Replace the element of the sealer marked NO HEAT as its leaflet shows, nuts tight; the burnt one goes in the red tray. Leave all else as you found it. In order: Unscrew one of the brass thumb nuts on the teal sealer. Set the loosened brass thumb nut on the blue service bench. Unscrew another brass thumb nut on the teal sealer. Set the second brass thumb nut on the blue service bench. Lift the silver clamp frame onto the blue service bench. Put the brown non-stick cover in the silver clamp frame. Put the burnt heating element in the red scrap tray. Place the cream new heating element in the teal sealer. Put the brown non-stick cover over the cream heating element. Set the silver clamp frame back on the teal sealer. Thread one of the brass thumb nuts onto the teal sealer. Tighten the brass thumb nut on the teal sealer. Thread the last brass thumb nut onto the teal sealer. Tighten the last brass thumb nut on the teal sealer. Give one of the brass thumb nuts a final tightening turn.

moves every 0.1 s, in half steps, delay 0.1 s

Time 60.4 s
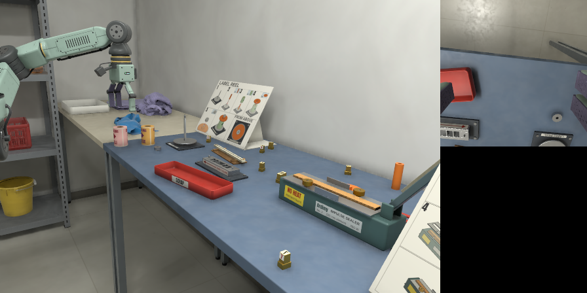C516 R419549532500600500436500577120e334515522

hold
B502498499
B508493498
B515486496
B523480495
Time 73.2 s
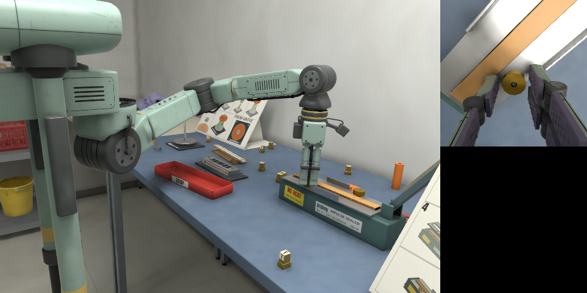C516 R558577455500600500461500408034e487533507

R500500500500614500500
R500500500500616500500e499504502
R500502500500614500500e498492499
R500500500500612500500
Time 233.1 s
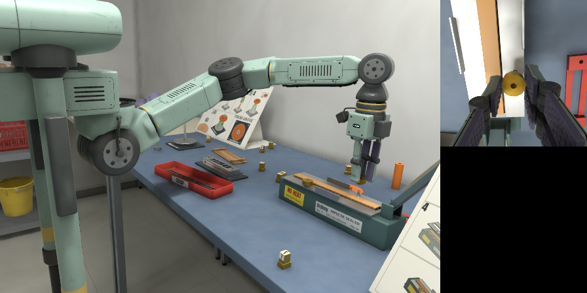C516 R586571440500600500584500554025e506519481

hold
hold
R500508500
R500518500
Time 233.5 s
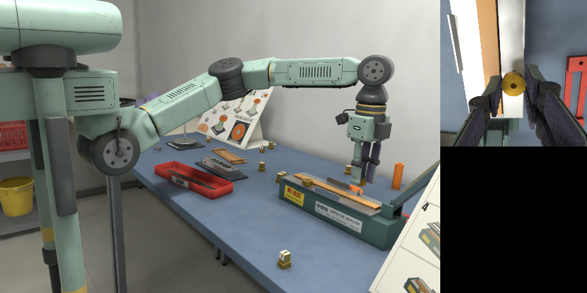C516 R586571440500600500584500554025e506519481

R500520500
R500514500
hold
R500502500
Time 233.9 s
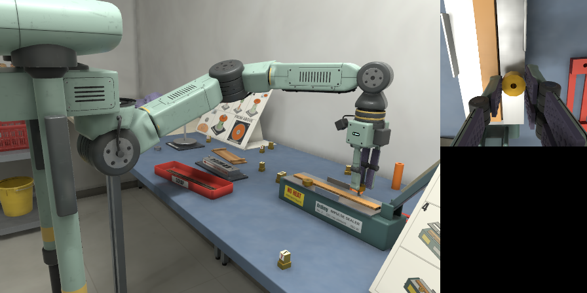C516 R586575440500600500584500554025e506520482

hold
hold
R500504500
R500510500
R500512500
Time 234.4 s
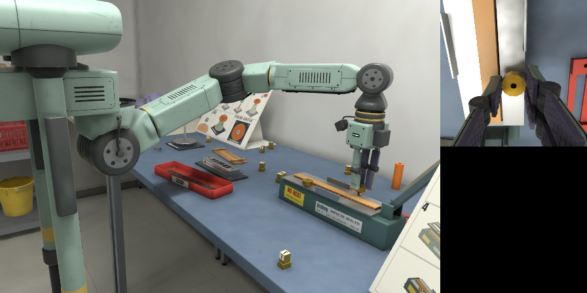C516 R586576440500600500584500554024e506521482

R500510500500508500500
R498504499497546501490
R498504499500590500500
R498504499500608500500
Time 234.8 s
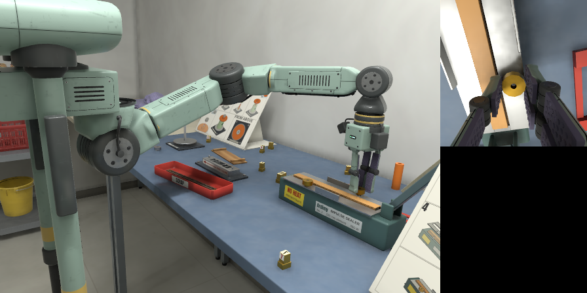C516 R586577440500600500597499523024e506523483

R499504497499614502500
R499504497499614502500
R498504499499614502500
R498504499499616502500
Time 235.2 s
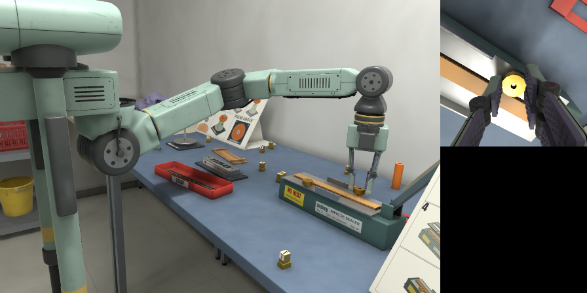C516 R586577440500600500581500441024e508527484

R497504498500614500500
R497504498500614500500
R497504498501616503500
R497504498501614503500
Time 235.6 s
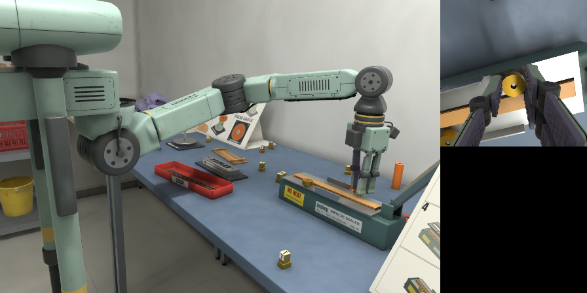C516 R586577440501600500509500400024e508530484

R497504498501616503500
R496504500502614501500
R497504501500614500500
R497504501502614501500
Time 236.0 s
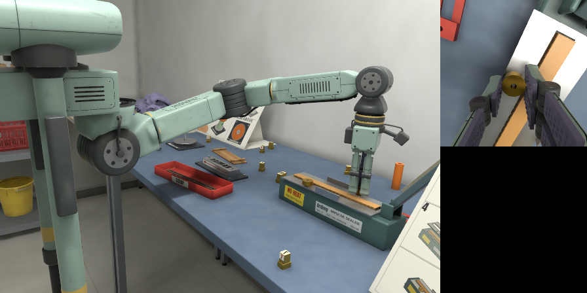C516 R586577440501600500431500428024e509532485

R497504501502614501500
R497504501501616503500
R497504501502614501500
R499504502500614500500
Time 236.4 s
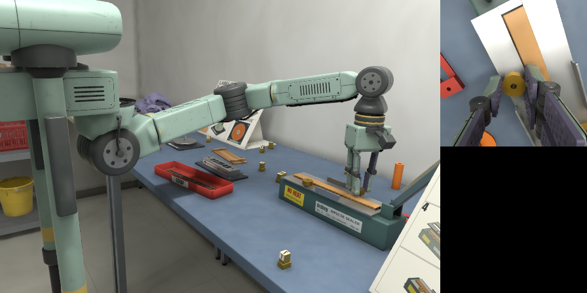C516 R586577440501600500401501516024e510535485

R499504502499614502500
R500504500502614501500e499492497
R500504500502614501500
R500504500500616500500
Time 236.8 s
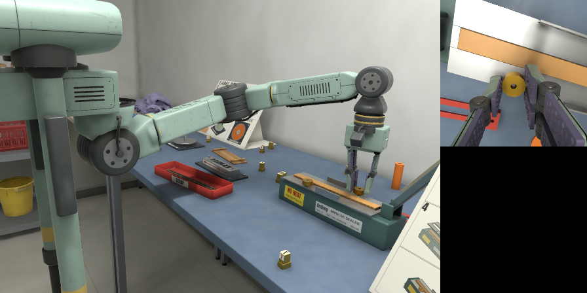C516 R586577440500600500438500579024e510534485

R500504500500616500500
R500504500500612500500
R501504498500604500500
R501504498500566500500
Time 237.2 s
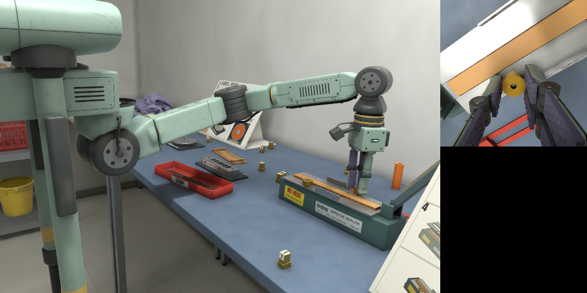C516 R586577440500600500517500599024e510536485

R501504498500524500500
hold
hold
R501504498500500500510
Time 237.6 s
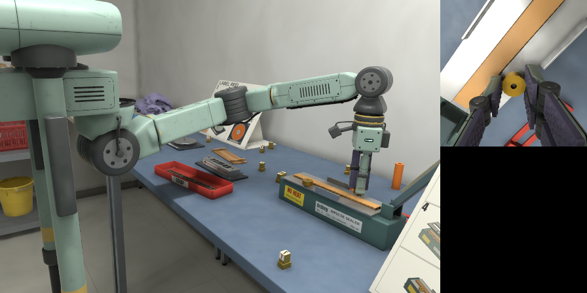C516 R586577440500600500528500596024e510537485

R501504498500500500509
hold
hold
R500500500500492500500
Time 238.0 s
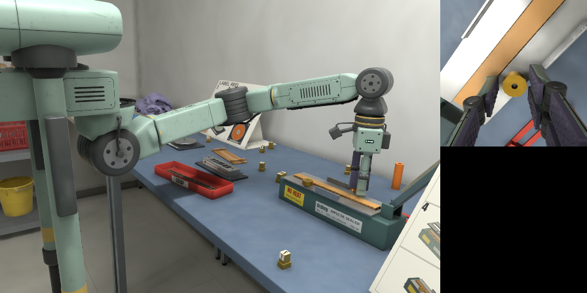C516 R586577440500600500527500596033e510537485

R500500500500452500500
R500500500500408500500
R500498500500390500500
R500498500500384500500
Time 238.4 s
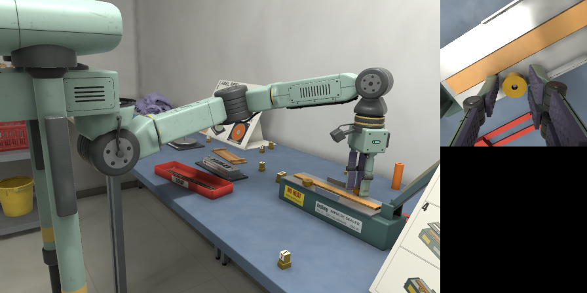C516 R586577440500600500471500596033e510535485

R500498500500386500500
R500500500500386500500
R500500500500386500500
R500500500500388500500
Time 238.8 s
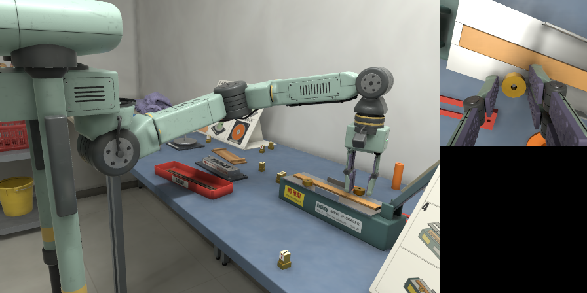C516 R586577440500600500405500531033e509533485

R500500500500384500500
R500500500500386500500
R500498500500386500500
R500498500500384500500
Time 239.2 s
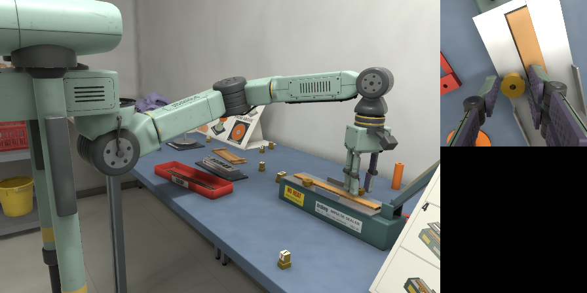C516 R586577440500600500410500457033e509530484

R500500500500386500500
R500500500500388500500
R500500500500386500500
R500500500500384500500
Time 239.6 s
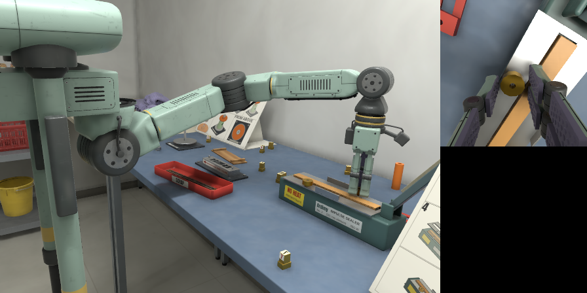C516 R586577440499600500474500403033e508526483

R500498500501386498500
R500500500501386498500
R500500500500388500500
R500500500498386499500e497494501
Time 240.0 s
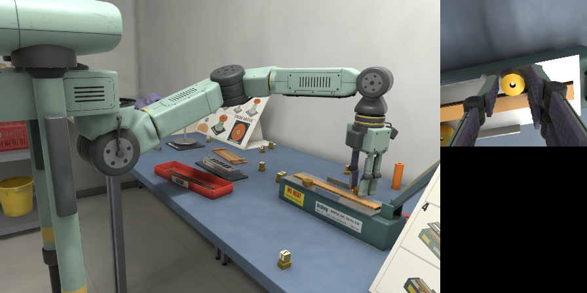C516 R586577440500600500565500424033e507522482

R500500500500386500500e501506503
R499500502500388500500
R500500500500384500500e498496499
R500498500500384500500e502504501
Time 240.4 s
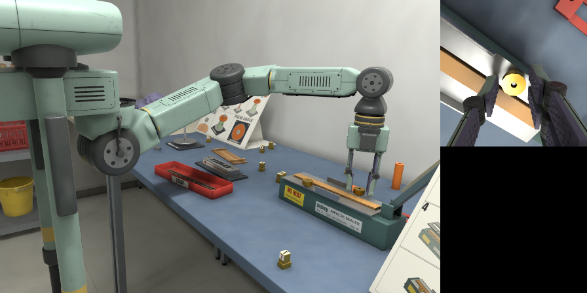C516 R586577440500600500599500489033e507522482

R500500500500386500500
R500500500500394500483
R500500500500432500500
R500498500500474500500
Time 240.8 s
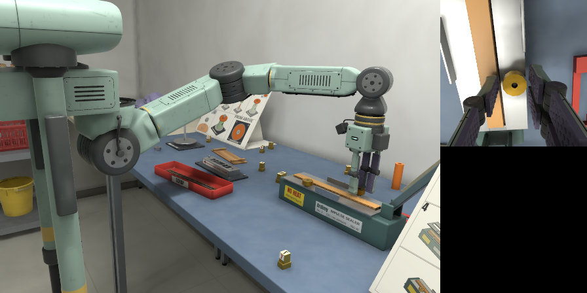C516 R586577440500600500581500558026e506521482

hold
R501500498500506500500
R501500498500546500500
R501500498500592500500
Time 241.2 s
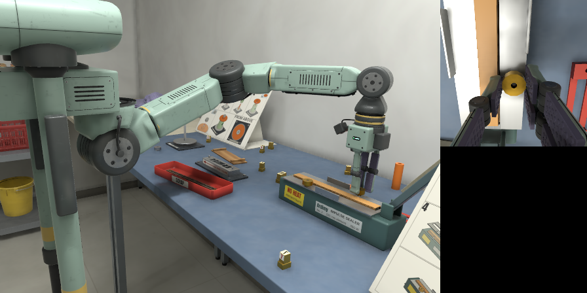C516 R586577440500600500592500538024e506521482

R500500500500614500500
R501500498498616499500
R501500498498618499500
R499500497500616500500
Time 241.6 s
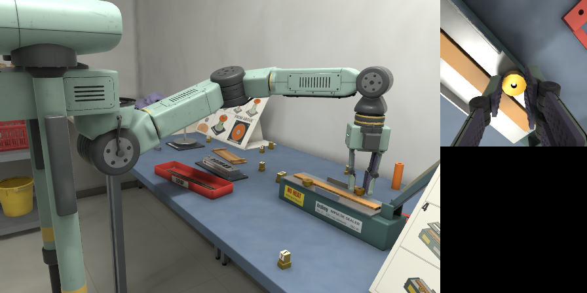C516 R586577440500600500589500454024e507525483

R499500497500618500500
R499500497499618502500
R499500497499618502500
R499500497500616500500
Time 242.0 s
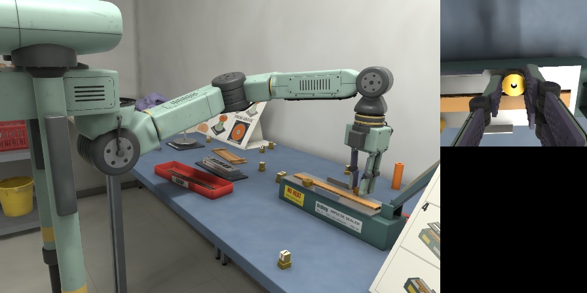C516 R586577440500600500532500405024e508528484

R499500497500618500500
R499500497499616502500
R499500497499614502500
R499500497500616500500
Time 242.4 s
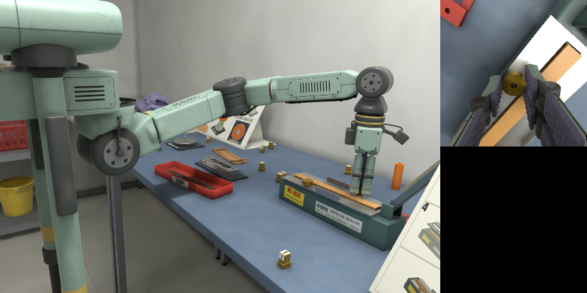C516 R586577440500600500448500414024e509531484

R499500497500618500500
R498500499500616500500
R498500499500618500500
R498500499500616500500
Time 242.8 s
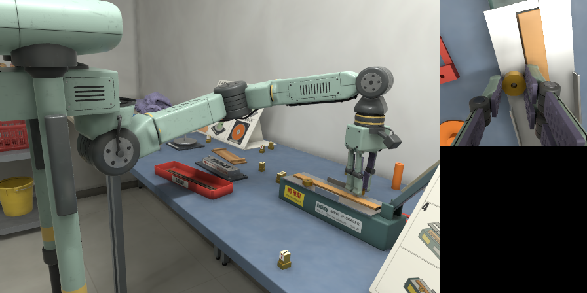C516 R586577440500600500400500496024e510534485

R498500499500616500500
R498500499500618500500
R498500499500616500500e498492499
R498500499500614500500
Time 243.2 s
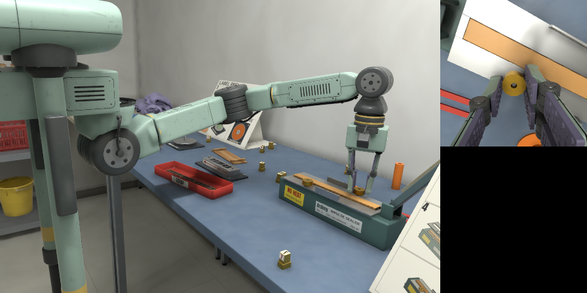C516 R586577440500600500425500567024e510535485

R498500499500618500500
R498500499500618500500
R500500500500616500500
R500500500500608500500
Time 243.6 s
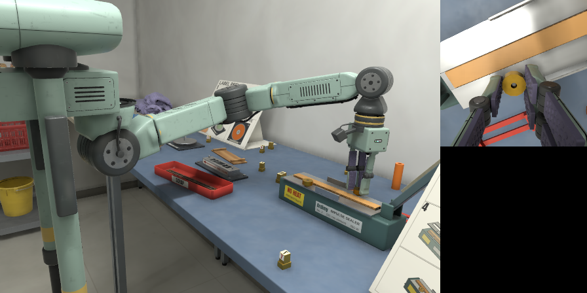C516 R586577440500600500515500599024e510536485

R500500500500568500500
R500500500500522500500
hold
hold
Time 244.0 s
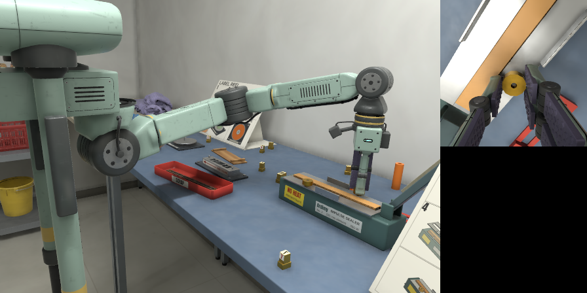C516 R586577440500600500533500594024e510537485

R501500498500500500510
R501500498500500500509
hold
hold
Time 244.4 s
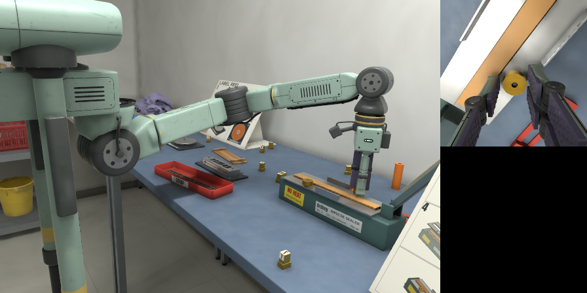C516 R586577440500600500534500594034e510537484

R499500502500492500500
R499500502500452500500
R500500500500408500500
R500500500500388500500
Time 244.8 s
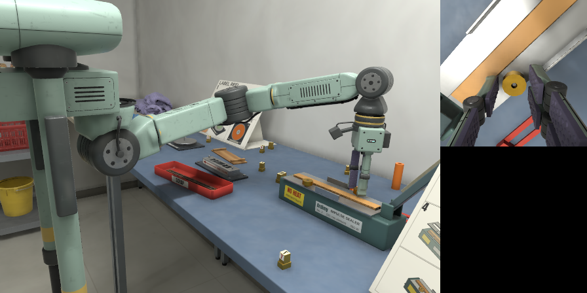C516 R586577440500600500498500600033e510536485

R500500500500384500500
R500500500500384500500
R500500500500386500500
R500500500500384500500
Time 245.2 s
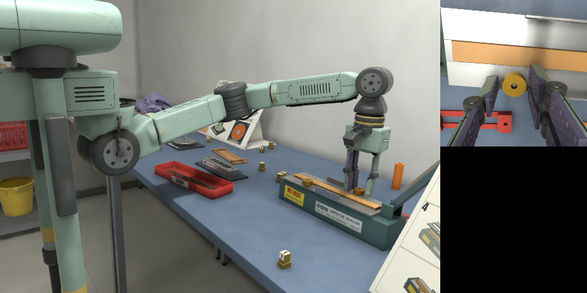C516 R586577440500600500423500564033e509533485

R500500500500382500500
R500500500500384500500
R500498500500384500500
R500500500500384500500
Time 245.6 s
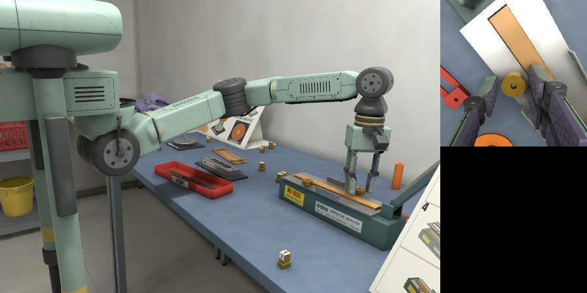C516 R586577440500600500402500481033e509530484

R500500500500386500500
R500500500500386500500
R500500500500386500500
R500500500500384500500
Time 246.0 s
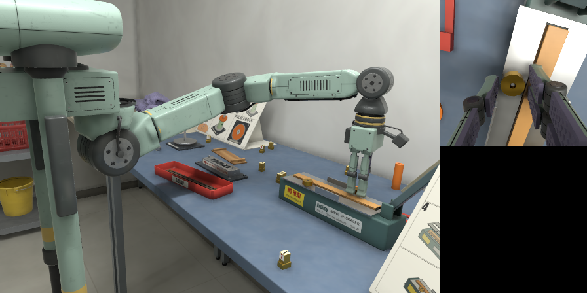C516 R586577440500600500461500408033e508527483

R500500500500384500500
R500498500501386498500
R500500500500386500500
R500500500500386500500
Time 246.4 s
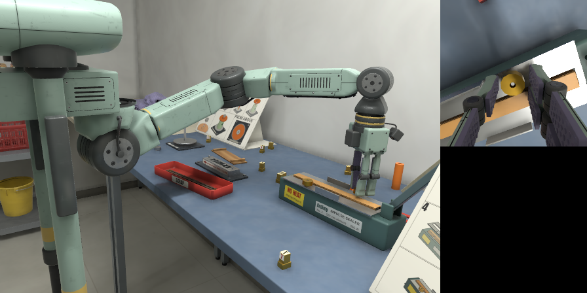C516 R586577440500600500535500406033e507523483

R500500500500384500500e496492500
R498500499500384500500e500506504
R500500500500386500500
R502500501500386500500e500500500
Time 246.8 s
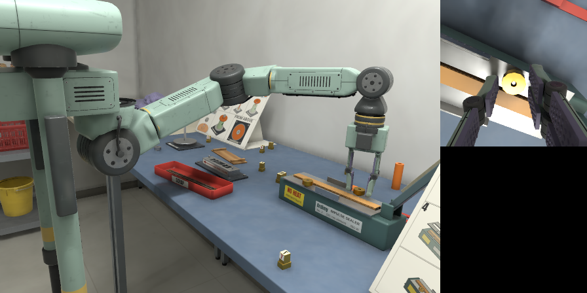C516 R586577440500600500594500467033e507522482

R500500500500384500500e501506503
R500500500500384500500
R500500500500394500483
R500498500500430500500
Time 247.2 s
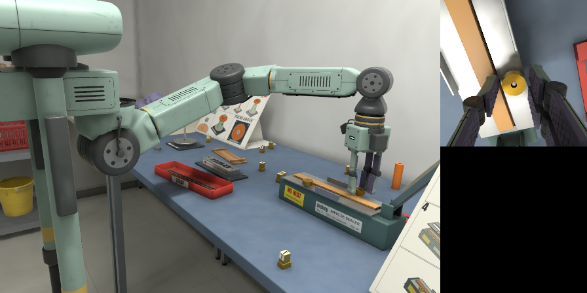C516 R586577440500600500587500549033e506521482

R500500500500474500500
R500502500500492500500
R500502500500506500500
R500502500500548500500
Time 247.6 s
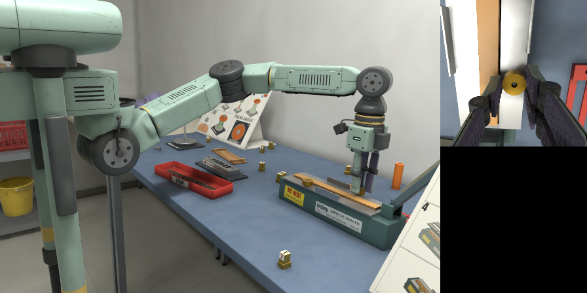C516 R586577440500600500582500558025e506520482

R500502500500592500500
R500502500500612500500
R500502500500614500500
R501502498500616500500
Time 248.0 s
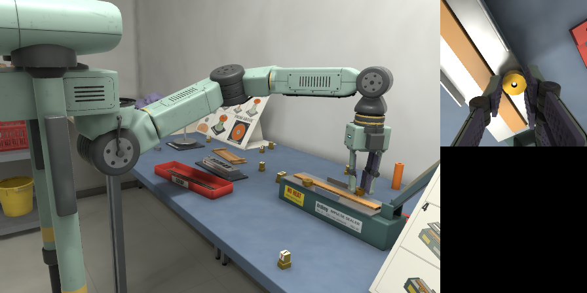C516 R586577440500600500597500475024e507524483

R501502498500618500500
R501502498500620500500
R501502498500618500500
R501502498500616500500
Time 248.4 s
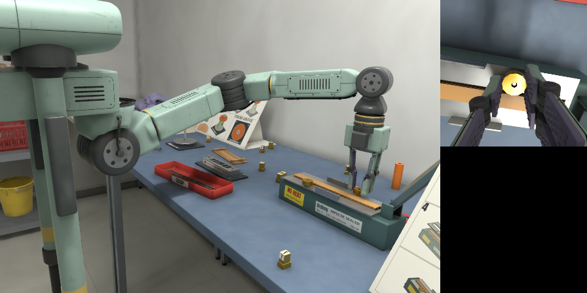C516 R586577440500600500542500409024e508528484

R501502498500616500500
R499502497499616502500
R499502497499616502500
R499502497500618500500
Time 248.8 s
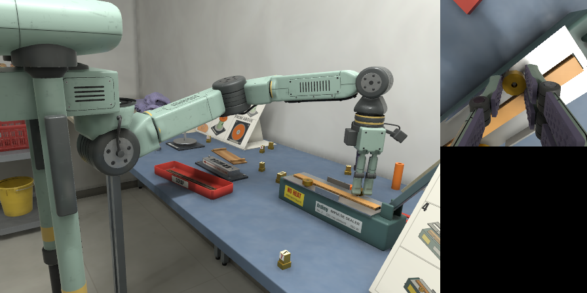C516 R586577440500600500469500405024e509531484

R499502497500618500500
R499502497500618500500
R499502497500618500500
R499502497500616500500
